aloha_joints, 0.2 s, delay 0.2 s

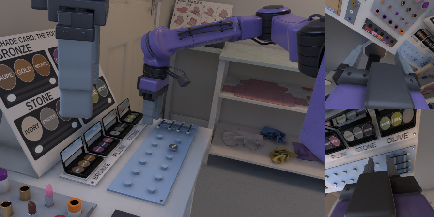R joints 71 101 96 115 -65 -92 71, 370 -486 49, 1 -1 -100, -48 -87 0, 36. L joints 146 -5 38 72 11 -93 67, 513 0 294, 0 0 -100, 0 -100 0, 94. Torso joints 624. Base. Camera 480 336 409, -16 -92 -37, -99 13 10
[2.551, -0.086, 0.669, 1.263, 0.187, -1.629, 1.168, 1.00, 1.242, 1.766, 1.681, 2.010, -1.137, -1.609, 1.239, 0.38, 0.624, 0.000, 0.000, 0.000]

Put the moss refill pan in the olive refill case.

[2.551, -0.087, 0.669, 1.263, 0.187, -1.627, 1.167, 1.00, 1.218, 1.825, 1.639, 2.342, -1.239, -1.563, 1.596, 0.38, 0.624, 0.000, 0.000, 0.000]
